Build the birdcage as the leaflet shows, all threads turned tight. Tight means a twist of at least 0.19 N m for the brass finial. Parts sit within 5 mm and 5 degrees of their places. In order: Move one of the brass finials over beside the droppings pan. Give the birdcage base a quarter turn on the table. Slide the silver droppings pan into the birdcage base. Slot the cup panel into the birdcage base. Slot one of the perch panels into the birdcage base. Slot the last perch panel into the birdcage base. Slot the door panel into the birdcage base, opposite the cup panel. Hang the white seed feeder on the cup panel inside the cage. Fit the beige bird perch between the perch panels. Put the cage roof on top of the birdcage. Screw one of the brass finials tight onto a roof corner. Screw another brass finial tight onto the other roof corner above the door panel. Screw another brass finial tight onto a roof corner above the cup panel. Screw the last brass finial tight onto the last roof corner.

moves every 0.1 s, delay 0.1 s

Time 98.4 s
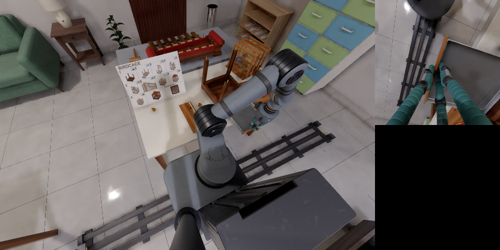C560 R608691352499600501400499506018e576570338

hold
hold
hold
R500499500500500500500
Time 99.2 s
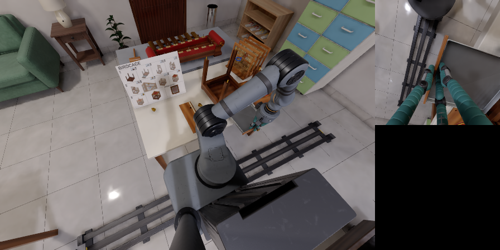C560 R609691351499600500400499506018e576570338

R497499505
R497499505
R498499505
R498499505
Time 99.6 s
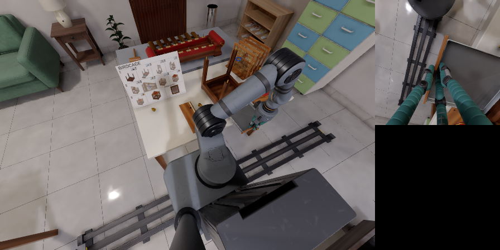C560 R608691353500600500400500506018e575570340

R497499505
R497499504
R500499499
hold
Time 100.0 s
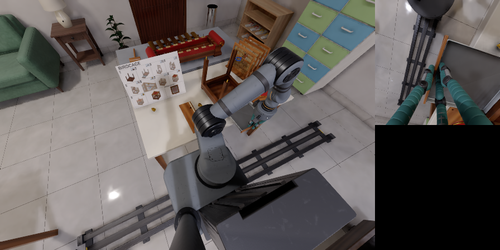C560 R607690355500600500400500506018e574570341

hold
hold
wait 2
R500500499
R501500498
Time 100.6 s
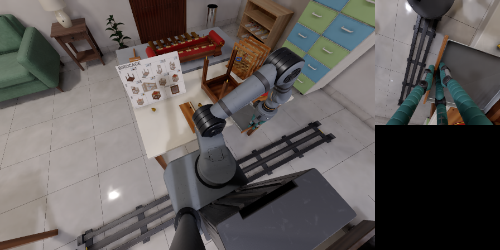C560 R607690354500600500400500506018e574570340

R502499496
R503499494
R503499494
R502499496500501500500
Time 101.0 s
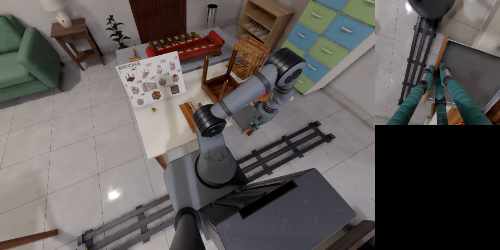C560 R608691352500600500400500506018e575570339

hold
hold
hold
hold
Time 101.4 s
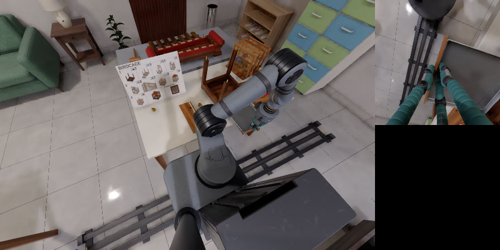C560 R609690351500600499400501507018e575570339

hold
R499499501
R498499502
R497499503
R497499503
R497498504
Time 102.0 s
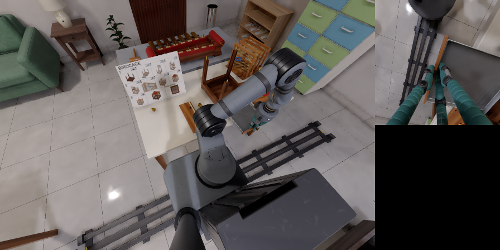C560 R608690352501600499400501507018e575570339

R497498504
R497499504
R497500505
R498500505
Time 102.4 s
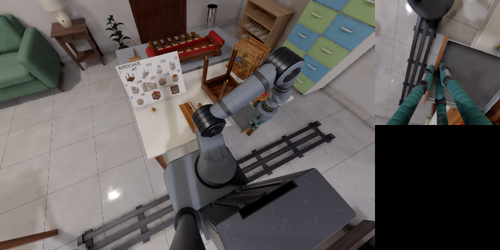C560 R607690354501600499400501507018e574569340

R498499505
R500499499
hold
hold
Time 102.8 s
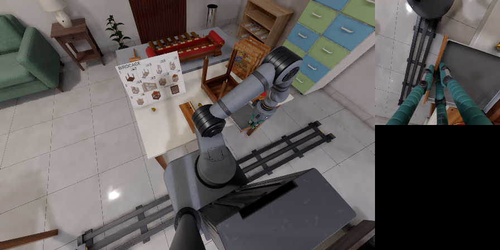C560 R606690355501600499400501506018e573570341

hold
hold
hold
R501499499
R502499497
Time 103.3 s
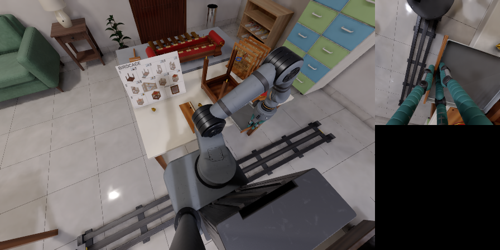C560 R606690354501600499400501507018e574570341

R502499495
R502499494
R502499495
R502500497
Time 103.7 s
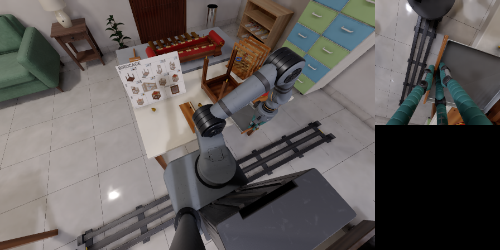C560 R607690352501600499400501507018e574569340

R501500498
hold
hold
hold
hold
